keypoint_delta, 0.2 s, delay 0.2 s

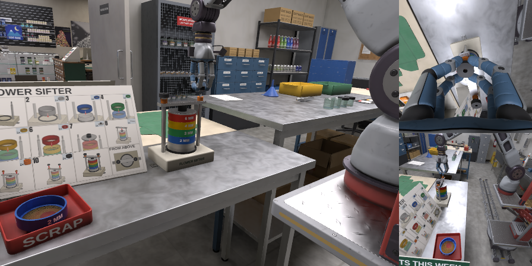R 11 113 934, 0 100 0, 39 0 -92, 8, tips 19 -12 145, 18 12 145, -18 12 145, -18 -12 145. Base. Camera 382, 2 29 96, 100 -6 0

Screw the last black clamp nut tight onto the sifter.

R500504500504500493497500508t499507497i500489495m500489496r500511495 B500500500
